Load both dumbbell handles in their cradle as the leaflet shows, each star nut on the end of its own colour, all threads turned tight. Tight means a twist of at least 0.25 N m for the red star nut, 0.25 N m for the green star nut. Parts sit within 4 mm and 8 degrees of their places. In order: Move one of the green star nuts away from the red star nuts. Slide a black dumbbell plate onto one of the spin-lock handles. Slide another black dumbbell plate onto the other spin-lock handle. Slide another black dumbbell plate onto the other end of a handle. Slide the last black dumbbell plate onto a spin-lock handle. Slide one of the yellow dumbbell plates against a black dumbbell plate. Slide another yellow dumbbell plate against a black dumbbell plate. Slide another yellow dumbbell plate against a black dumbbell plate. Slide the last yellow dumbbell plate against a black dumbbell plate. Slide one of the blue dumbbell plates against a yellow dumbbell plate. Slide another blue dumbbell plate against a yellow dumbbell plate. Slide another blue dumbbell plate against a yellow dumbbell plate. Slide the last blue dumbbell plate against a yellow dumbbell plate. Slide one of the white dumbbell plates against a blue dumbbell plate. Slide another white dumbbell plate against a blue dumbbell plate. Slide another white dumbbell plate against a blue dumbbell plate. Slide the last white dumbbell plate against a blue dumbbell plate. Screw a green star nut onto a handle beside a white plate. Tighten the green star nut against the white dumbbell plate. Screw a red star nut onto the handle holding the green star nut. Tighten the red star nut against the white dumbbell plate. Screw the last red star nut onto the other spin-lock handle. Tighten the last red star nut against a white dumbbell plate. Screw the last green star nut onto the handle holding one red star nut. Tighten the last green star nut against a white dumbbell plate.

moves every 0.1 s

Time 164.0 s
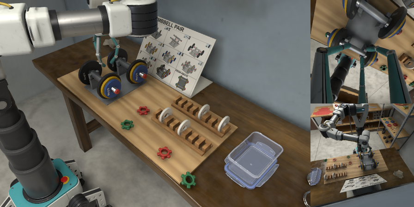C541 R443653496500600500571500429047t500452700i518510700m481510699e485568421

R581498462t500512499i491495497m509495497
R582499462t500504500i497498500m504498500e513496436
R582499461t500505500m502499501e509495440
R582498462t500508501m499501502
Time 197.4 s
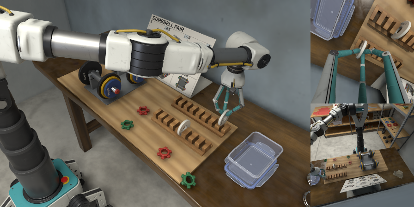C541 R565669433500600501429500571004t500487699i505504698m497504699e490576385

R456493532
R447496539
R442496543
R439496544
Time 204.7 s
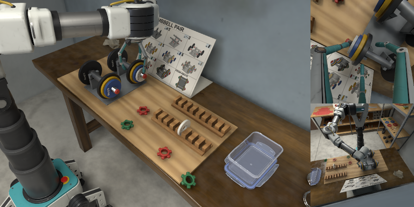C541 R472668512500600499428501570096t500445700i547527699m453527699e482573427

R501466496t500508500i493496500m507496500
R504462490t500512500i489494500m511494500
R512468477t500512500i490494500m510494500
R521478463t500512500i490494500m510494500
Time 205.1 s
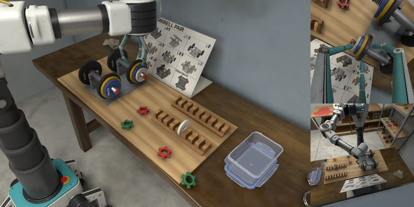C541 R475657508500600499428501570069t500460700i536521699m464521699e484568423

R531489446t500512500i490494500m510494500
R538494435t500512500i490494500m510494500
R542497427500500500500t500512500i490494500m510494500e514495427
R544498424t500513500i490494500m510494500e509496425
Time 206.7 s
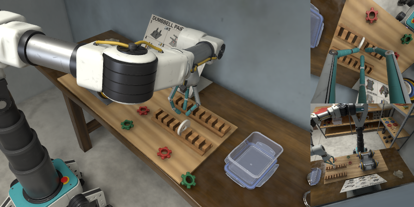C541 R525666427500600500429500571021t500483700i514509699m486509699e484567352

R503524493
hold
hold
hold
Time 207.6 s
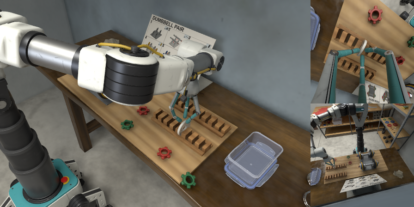C541 R526674426500600500429500571016t500486700i512507699m487507699e484570353

R499515500t500505500i496498500m504497500
Rt500503499i498498499m502498499
Rt500508497i493494497m508495497
Rt500513495i487490494m513491494
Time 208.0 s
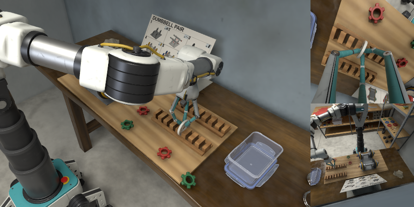C541 R526678426500600500429500571010t500488700i509506699m491507699e485571354

R498500500t500514494i486489493m514489493
Rt500514495i489489495m509489495
Rt500513495i491489495
Rm507489496
hold
R499497500i493488495
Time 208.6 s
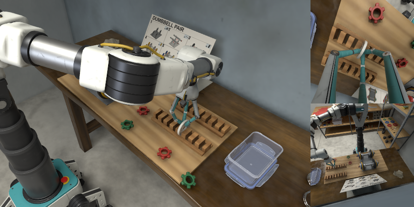C541 R526678426500600500429500571005t500488699i505505698m495505698e485571354

R499493500
R499482500m506488496
R498472501
R495469502
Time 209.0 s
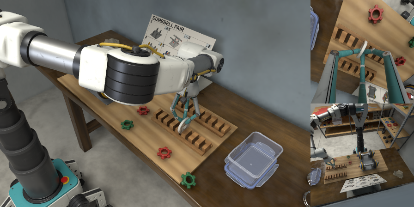C541 R526674426500600500429500571005t500488699i506504698m495504698e484570353

R490473504i488492494m511492494
R478481510
R466487518
R451493525
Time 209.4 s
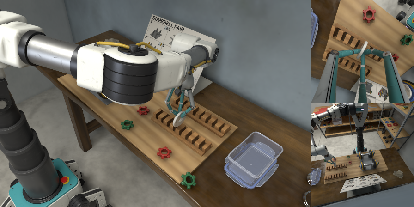C541 R519668429500600500429500571004t500488699i505505697m495505697e484568352

R442495530
R436497532
R434497533e506499516
R432497533
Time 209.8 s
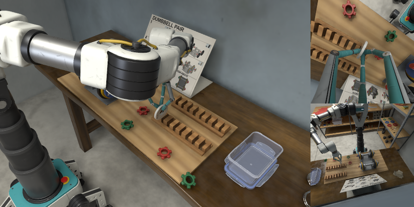C541 R500668439501600500429500571004t500488699i505505697m496505697e485568355

R432496534
R432497534
R433497534
R433497533e509503537
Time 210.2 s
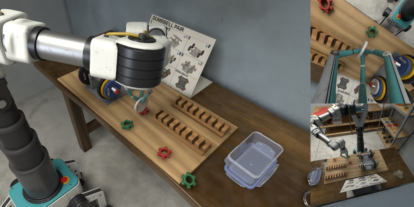C541 R479668450501600500429501571004t500488699i505505697m496505697e488569364

R436497532e508503541
R445497527500500501500e506503537
R456497521e504503529
R472497513
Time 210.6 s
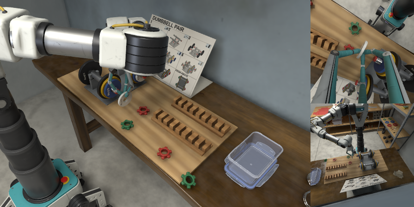C541 R463667458500600500429500571004t500488699i505505697m496505697e490570377

Ri490491495m510491495
hold
R497498500
hold
hold
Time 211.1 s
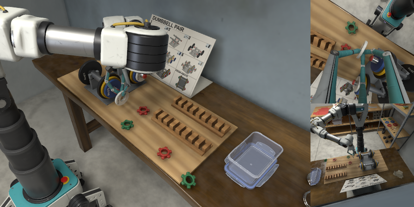C541 R460667459500600500429500571004t500488699i505505697m496505697e490570379

R496499508499500499500
R492501515498500497500
R489502524497500496500
R486502527496500496500
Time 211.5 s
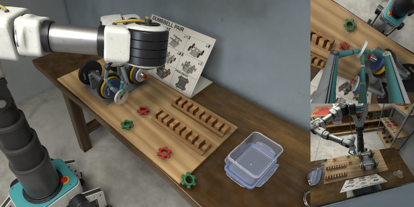C541 R459668463502600498429503571004t500488699i505505697m496505697e491570385

R486501525497501497500
R486500520
R488499515
R488498511500500499500
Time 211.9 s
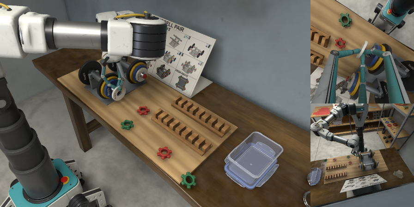C541 R455668470504600496430506571004t500488699i505505697m496505697e490572396

R489498510
R488499510t500511497i492493497m507493497
R491499508t500504499i497498499m502497499
R493497506t500499500i501500500m499500500
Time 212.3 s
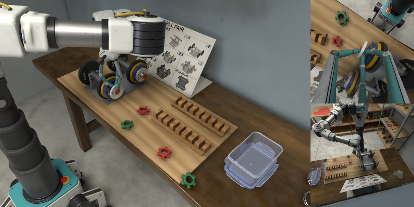C541 R452668472505600495430507571005t500487699i505505698m495505698e490572401

R496490503t500499500i501501500m499501500e501493500
R497482502t500502500i500501500m501501500
R497475501502499501500t500502499m500501500
R498472500503499503500t500498499i503502500m497502500
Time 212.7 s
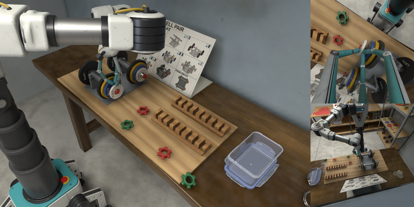C541 R451663473504600497429505571007t500487699i506506698m494506698e490570401

R497475501504499504500t500490500i511505501m489505501
R495479503t500485500i517508501m484508501
R492487507502499502500t500483500i519509501m481509501
R490493509t500483500i517509501m482509501
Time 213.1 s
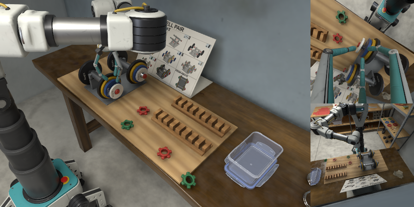C541 R450658474501600500429501570049t500467699i526515699m475515699e490568398

R489497511t500483501i516509501m483509501
R489499511t500484500i516509500m484509500
R488500511t500486500i514508500m486508500
R489503510t500492500
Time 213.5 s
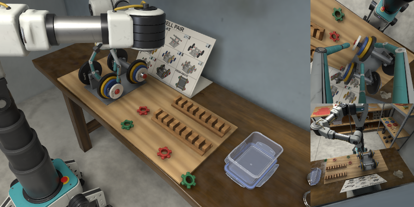C541 R447658478501600500428500570093t500446700i545526700m455526700e490568402

R491511507m496502500
R493521505
R496528502e498512505
R496529502
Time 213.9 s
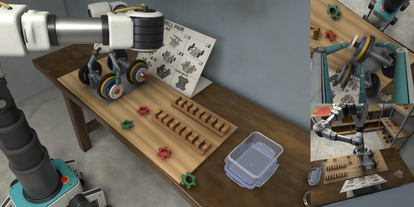C541 R445664479501600500429501570096t500445700i547527700m453527700e489571405

R493522505
R489514510
R486506514
R485502514
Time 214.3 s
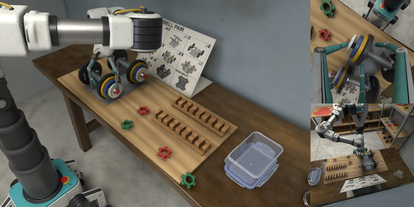C541 R442669482501600500428501570097t500444700i547527700m453527700e488574409

R491500507t500502500
R499497499
R503491495
R504483495t500503500
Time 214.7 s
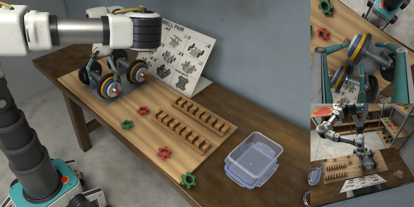C541 R442668483501600500428500570096t500445700i547527700m453527700e488574411

R502472497t500501500
R500464499t500499500
R499463499t500499500
R498468500
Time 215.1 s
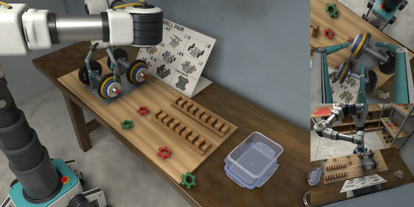C541 R442658482501600500428500570096t500445700i547527700m453527700e489569409

R498479500
hold
hold
hold
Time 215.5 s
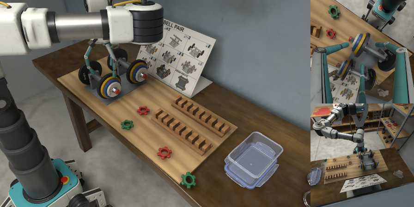C541 R442654482501600500428500570096t500445700i547527700m453527700e489567408

hold
R501493496500496500500t500503500i498499500m502499500
R503489491499489500500t500508500i493496500m507496500e503490488
R508490483498477499500t500512500i490494500m510494500
R511495475498466499500t500512500i490494500m510494500
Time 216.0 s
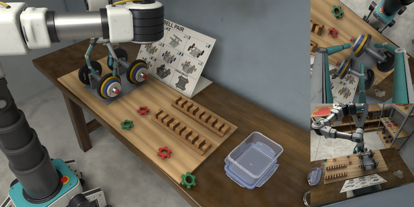C541 R444652480501600500422501563081t500454700i541524700m459524700e489565406

R515503469497457499500t500512500i490494500m510494500
R517509464496452500500t500510500i490494500m510494500
R518515462495449500500t500505499i494496499m506496499
R519519461495447500500t500502500i499499500m501499500e502503463
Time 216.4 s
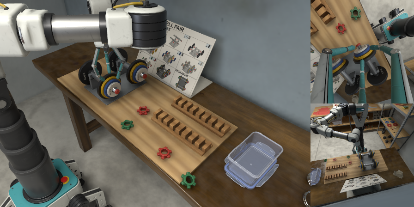C541 R449654469502600497402503519054t500467699i529517699m471517699e491565396

R519521461495447501500t500502500i498499500m502499500e501502463
R519523460495447501500t500507499i492495499m508496499e500502462
R519525460495448502500t500501500i499499500m502499500e498504465
R519526460494448502500
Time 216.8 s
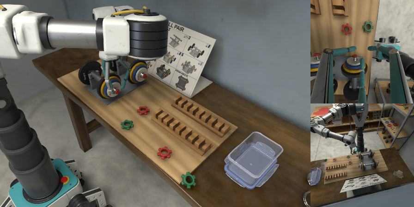C541 R456661457504600493408501462043t500471699i524513699m476514699e491566385

R519527461494448502500
R518529462494449503500i501501500
R517530464494450503500
R516530467494454503500
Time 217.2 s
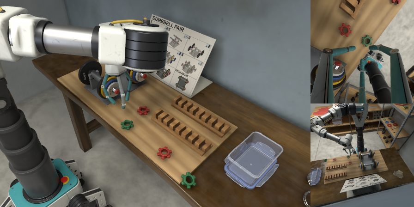C541 R463671445506599489441495419049t500469699i527516699m473515699e490568376

R512528474495462503500e497505483
R509525481497473502500e497505489
R505517488498484501500e499501492
Re499501495
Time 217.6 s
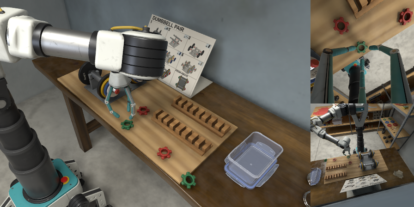C541 R467679437507599487473490404050t500469699i527516699m473515699e489569372

hold
hold
hold
R498506500
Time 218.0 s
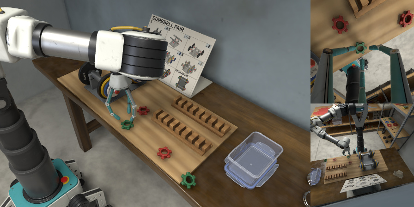C541 R467680437507599487475489404050t500469699i527516699m473515699e489569371

R498514500501500500500
R498524500
R499529500t500503500i498499500m502499500
R499528500t500508500i493496500m507496500
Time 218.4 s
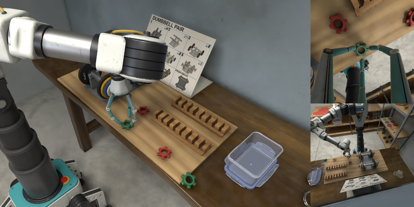C541 R467687437507599488475490404046t500471699i526515699m474515699e489572373

R499523500t500502500i498499500m502499500
R499514500t500506498i492496498m508495498
Rt500508498i490494497m510494497
Rt500509498i489494497m511494497
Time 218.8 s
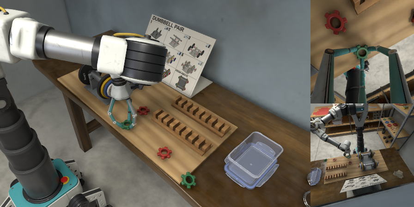C541 R467692437507599488475490404036t500476699i521512699m479512698e489575375

Rt500509498i488493497m511493497
Rt500510498i487492497m513492497
Rt500511497i486491496m514491496
R499499500t500512497i484491495m515491495
R499490500i483490495m516490495
R499476500
R499455500e499480484
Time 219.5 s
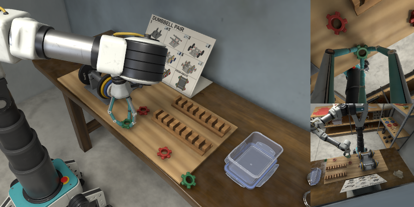C541 R467689437507599488475490404035t500476698i521512699m479512699e489574374

R498436500e498473479
R498422500e497469475
R498415500e496468473
R498414500500500500500e495468476
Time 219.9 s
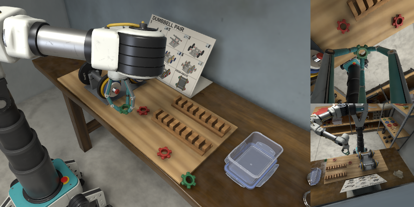C541 R467665437508599489475491404035t500476698i521512699m479512699e489565367

R498417500
R498430500
R498446500
R498467500
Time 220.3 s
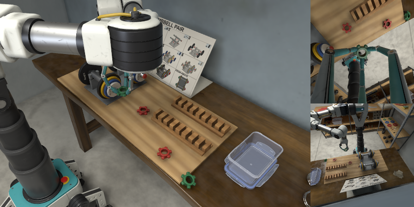C541 R467644437508599489475491403035t500476698i521512699m479512699e487557362

hold
hold
R499497500
hold
hold
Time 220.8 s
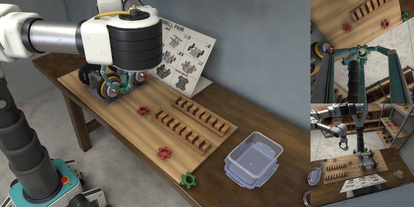C541 R467642437507599489475491404035t500476698i521512699m479512699e487556362

B501502502
B503505509
B505511518
B508517528
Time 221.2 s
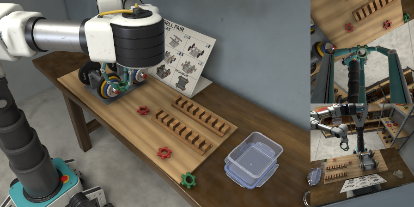C541 R466642441507599489478491403035t500476698i521512699m479512699e488556368

B511523537
B514529546
Rm517491494 B516534554
B518538562
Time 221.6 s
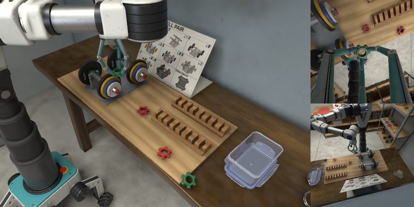C541 R457642468509599490491491401035t500476698i521512699m479512699e489556399

B519541568
B520544573
B521547578
B522549581
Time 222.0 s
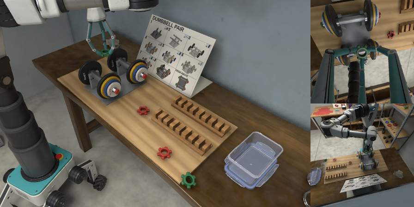C541 R436642507511599492512491401035t500476698i521512699m480512699e482556446

B522551583
B522552584
B522552584
B522550582
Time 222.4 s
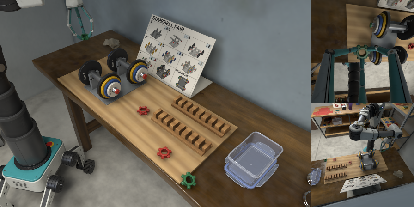C541 R402642546513599495535490407035t500476698i521512699m480512699e462556497

B521548579
B520545575
B519542570
B518539563
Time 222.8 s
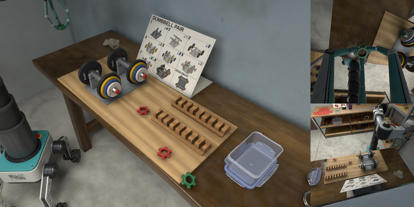C541 R364642572514599497555490417035t500476698i521512699m480512699e434556537

B516535556
B514530549
B511524541
B509518531
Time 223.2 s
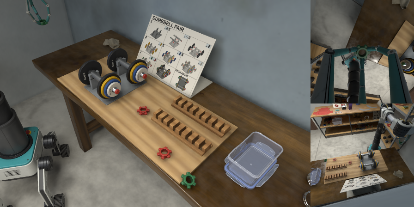C541 R336642585514599500567490426035t500476698i521512699m480512699e410556560

B506512521
B504507512
hold
hold
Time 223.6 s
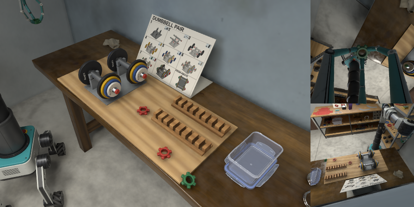C541 R328642588514599500570490429035t500476698i521512699m480512699e403556566

hold
hold
hold
R504493497498496498500
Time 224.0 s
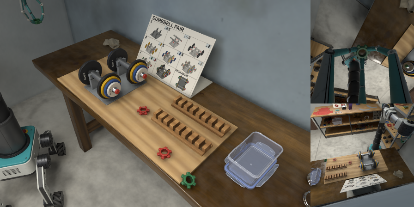C541 R328642588514599500570491429035t500476698i521512699m480512699e403556567

R512490495495491496500
R525492493488480493500
R535498491481471491500
R546505489474463489500
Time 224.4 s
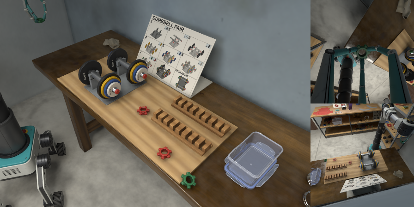C541 R335640586520598493580480443035t500476698i521512699m480512699e404556565

R552511488469459490500
R557516486466458491500
R559519485464458494500e503509498
R561522484461459496500e501510499
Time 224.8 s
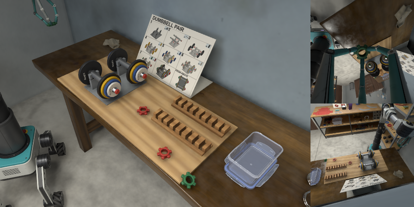C541 R354644582538589473591459493035t500476699i521512699m480512699e405559565

R562524484459461499500e500510500
R562526483457464501500
R563527482456466503500
R564528481455468505500i482491494m516490495
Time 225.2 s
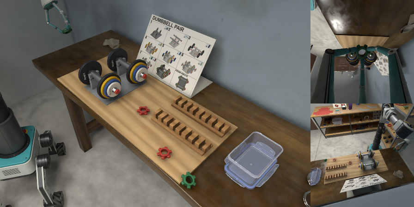C541 R374652576553572455583468546035t500476699i521512699m480512699e404562565

R564529481454471507500
R565531480453474509500
R565532480452477511500
R565533478450480512500
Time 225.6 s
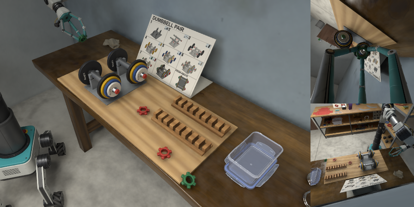C541 R396660569564549440565507575035t500476698i521512699m480512699e403569567

R565534477450483513500
R563534476452486514500
R559533476456490514500e479536513
R550528477466493511500e484532508
